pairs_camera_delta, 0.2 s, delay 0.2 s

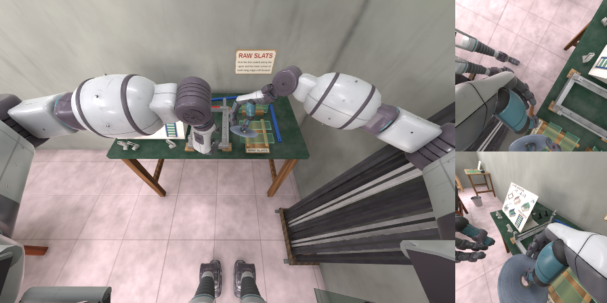R 48 -119 668, -28 81 52, -63 -56 53, 31, tips 21 32 153, 33 81 154, 9 86 155. L -48 -61 596, 37 -19 91, 29 -91 -31, 25, tips 21 -35 153, 34 -81 154, 9 -81 154. Base. Head 0 54. Camera 726, 0 -58 -81

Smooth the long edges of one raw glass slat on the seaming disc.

R: position x=-9 y=+2 z=+27 rotation rx=-4.9 ry=-5.0 rz=+1.0 grip=-14 thumb thumb_x=+3 thumb_y=+24 thumb_z=-7 index index_x=-1 index_y=-8 index_z=-2 middle middle_x=-1 middle_y=-13 middle_z=-5 | L: position x=+69 y=-1 z=+1 rotation rx=+0.0 ry=-0.3 rz=+0.2 grip=+1 thumb thumb_x=+0 thumb_y=+0 thumb_z=+0 index index_x=+0 index_y=+0 index_z=+0 middle middle_x=+0 middle_y=+0 middle_z=+0 | base forward=+0 left=+0 turn_left=+0.0
